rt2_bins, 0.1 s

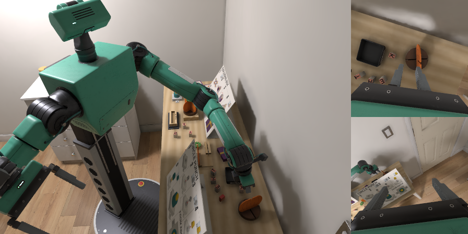R 423 -475 549, 71 24 -67, 18 -97 -16, 110. L 722 55 140, 17 13 -98, 60 -80 0, 30. Base. Camera 816 -586 1034, -42 65 -63, 87 49 -8

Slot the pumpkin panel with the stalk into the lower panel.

0 128 128 128 128 128 128 0 121 140 128 129 126 113 185 128 128 128
